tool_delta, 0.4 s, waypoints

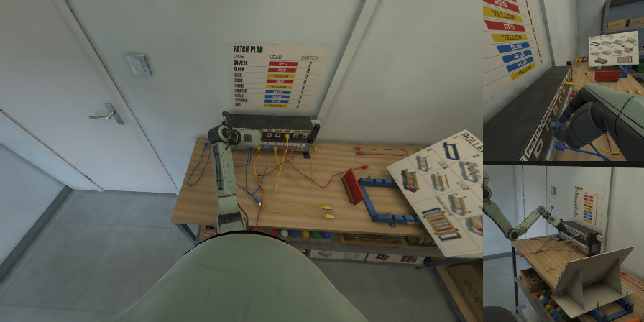R 52 601 643, 6 74 67, 100 0 -9, 2, tips 20 42 148, 21 71 150, 9 54 75, -14 52 67. Base. Head 2 51. Camera 768, 0 78 63, 100 0 0

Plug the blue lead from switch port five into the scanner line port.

R509500509498500502498t503515495i502485495m500500500r500500500 B500500500
